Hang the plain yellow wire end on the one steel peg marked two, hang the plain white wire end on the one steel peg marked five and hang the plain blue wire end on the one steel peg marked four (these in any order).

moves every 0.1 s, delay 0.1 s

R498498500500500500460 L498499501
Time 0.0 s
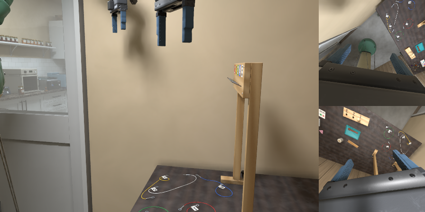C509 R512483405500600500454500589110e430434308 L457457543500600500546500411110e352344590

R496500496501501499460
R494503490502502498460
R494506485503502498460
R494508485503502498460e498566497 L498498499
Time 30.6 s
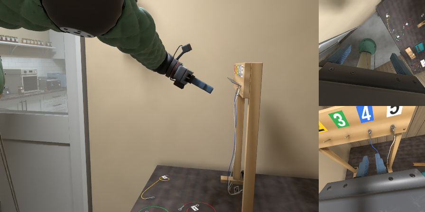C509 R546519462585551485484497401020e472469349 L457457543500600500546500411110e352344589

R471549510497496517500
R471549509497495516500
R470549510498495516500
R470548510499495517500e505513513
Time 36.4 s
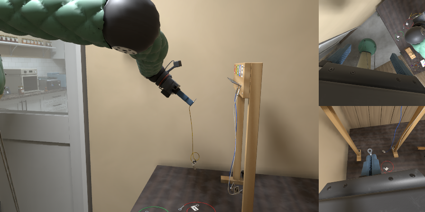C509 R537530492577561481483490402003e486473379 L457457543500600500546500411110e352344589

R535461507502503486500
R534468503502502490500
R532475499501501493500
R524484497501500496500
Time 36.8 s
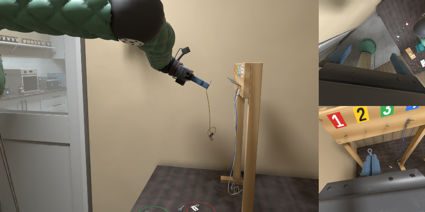C509 R553514495586546478476497403003e488468383 L457457543500600500546500411110e352344589

R517490498500500498500
R507494499500500499500
hold
hold
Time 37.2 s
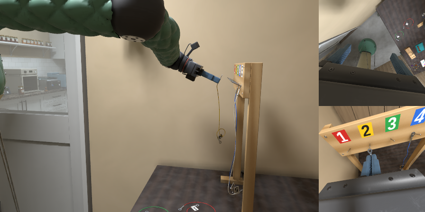C509 R561510494588542478476499403003e488467383 L457457543500600500546500411110e352344589

hold
hold
hold
R499499500
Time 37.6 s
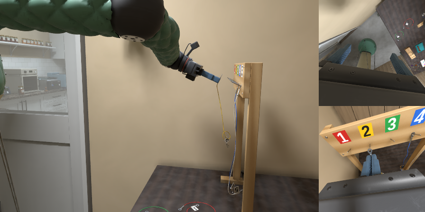C509 R561510494588542478476499403003e488467383 L457457543500600500546500411110e352344589

R500499500
hold
R498498500
hold
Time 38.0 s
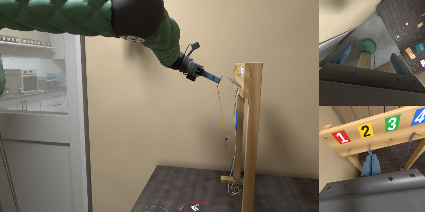C509 R562510494588542478476499403003e488467383 L457457543500600500546500411110e352344589

hold
hold
hold
hold
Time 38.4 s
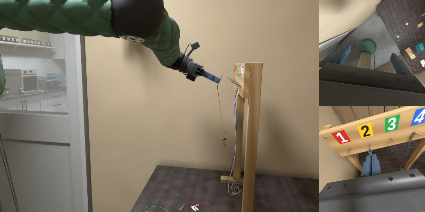C509 R562510494588542478476499403003e488467383 L457457543500600500546500411110e352344589

R499499501
R504501500
R509502498499501500500
R510503498
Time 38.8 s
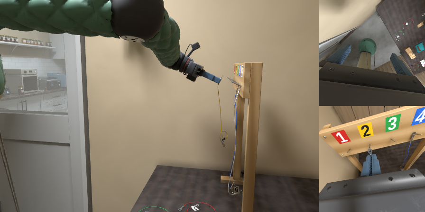C509 R563511494588542478476499403003e488467383 L457457543500600500546500411110e352344589

R509503499
R508503498
R507503498
R507503498
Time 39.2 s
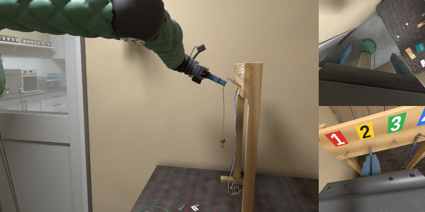C509 R568513493588542477475498403003e488468384 L457457543500600500546500411110e352344589

R507502499
R507502499
R506502499
R503500500
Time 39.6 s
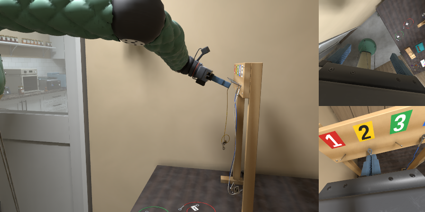C509 R571515492588542477475498403003e488469384 L457457543500600500546500411110e352344589

hold
hold
hold
R498498500
